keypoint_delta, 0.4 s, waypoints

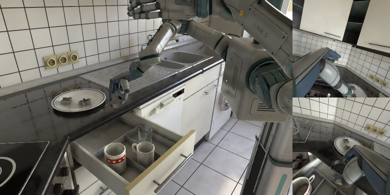R -127 367 740, -21 92 -33, -87 -2 50, 22, tips 15 16 122, 15 72 123, 7 33 70, -8 29 65, -17 31 57. L 10 29 605, -57 42 70, 82 37 44, 93, tips 15 10 122, 21 -103 119, 4 -105 123, -13 -106 119, -28 -102 98. Camera 599, 0 43 90, 100 0 0

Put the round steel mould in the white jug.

R577511372522517565546518547t500512498i501488498m500500500r500500498l501500501 L500500500
